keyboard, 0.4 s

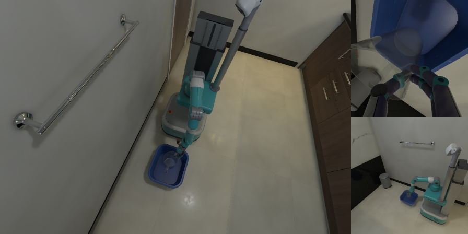R 148 1286 385, -28 89 -35, 89 38 26, 0, tips 0 -6 122, 10 7 123, -10 6 123. Camera 1590, 9 85 51, 99 -11 0

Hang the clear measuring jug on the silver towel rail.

> r34
